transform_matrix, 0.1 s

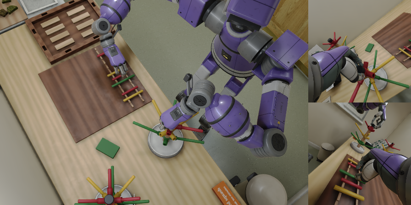R 403 -295 76, 7 30 -95, 25 92 30, 14, tips 15 33 124, 23 62 126, 7 62 125, -10 40 66. L 471 64 258, -17 1 -99, -95 26 16, 22, tips 14 -25 124, 24 -61 124, 6 -64 124, -10 -43 56. Base. Camera 817 237 1266, -32 -25 -92, -72 69 6
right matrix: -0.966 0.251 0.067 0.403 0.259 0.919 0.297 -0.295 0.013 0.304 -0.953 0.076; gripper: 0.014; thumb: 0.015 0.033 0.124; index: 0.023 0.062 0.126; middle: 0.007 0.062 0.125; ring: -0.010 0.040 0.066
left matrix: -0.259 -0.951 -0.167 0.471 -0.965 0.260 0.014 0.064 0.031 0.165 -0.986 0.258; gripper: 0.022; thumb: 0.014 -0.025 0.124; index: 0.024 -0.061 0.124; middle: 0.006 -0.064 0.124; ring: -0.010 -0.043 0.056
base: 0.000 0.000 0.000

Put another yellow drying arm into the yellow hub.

right matrix: -0.975 0.216 0.044 0.403 0.221 0.956 0.194 -0.324 0.000 0.199 -0.980 0.062; middle: 0.006 0.061 0.125; ring: -0.010 0.041 0.065
left matrix: -0.260 -0.949 -0.180 0.471 -0.965 0.261 0.018 0.064 0.030 0.178 -0.984 0.252; gripper: 0.008; thumb: 0.016 -0.052 0.115; index: 0.022 -0.051 0.121; middle: 0.006 -0.052 0.119
